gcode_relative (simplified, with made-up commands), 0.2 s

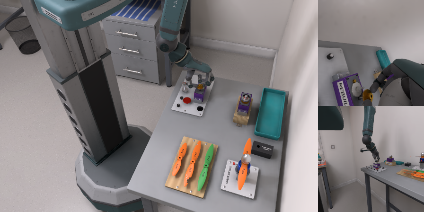R 412 204 65, 21 -16 -96, 66 75 2, 9, tips 18 29 107, 18 63 108, 6 44 63. Base. Camera 869 -433 844, -49 45 -75, 72 69 -6

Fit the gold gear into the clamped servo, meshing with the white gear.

G91 G1 X0.1 Y-0.3 Z-2.6 A0.0 B0.0 C0.0 S0.0
